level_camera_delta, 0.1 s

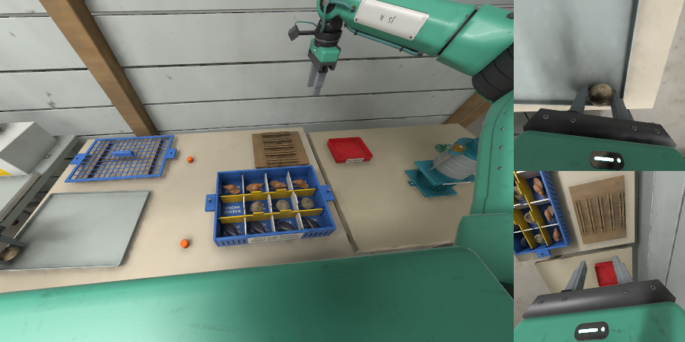R 189 278 570, 0 100 1, -10 -1 100, 50. L -742 559 121, 0 100 0, -12 0 -99, 42. Base. Camera 581, 0 79 61, 100 0 0

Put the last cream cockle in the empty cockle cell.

R500500500 L499492501500500500495 B500500500
